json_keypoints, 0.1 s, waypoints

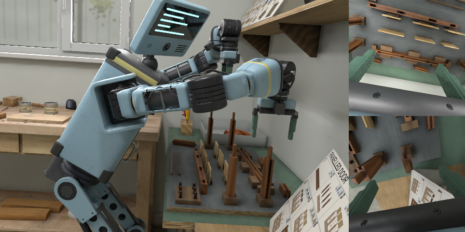R 560 -282 267, 0 3 -100, 100 -2 -1, 110. L 432 -24 413, 0 0 -100, 0 100 0, 110. Base. Camera 226 -1318 504, 1 98 -18, 100 0 6
{"right": {"points": [560.8, -285.8, 386.8, 495.2, -280.8, 267.2, 625.2, -283.4, 266.5]}, "left": {"points": [431.8, -23.4, 532.8, 431.8, 41.4, 412.7, 431.9, -88.6, 412.9]}, "base": [0.0, 0.0, 0.000]}

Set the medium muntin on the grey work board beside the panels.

{"right": {"points": [561.7, -282.1, 390.4, 497.3, -281.0, 270.0, 627.3, -281.3, 270.8]}, "left": {"points": [432.4, -23.8, 532.7, 432.5, 41.2, 412.7, 432.5, -88.8, 412.7]}, "base": [0.2, 0.0, 0.000]}
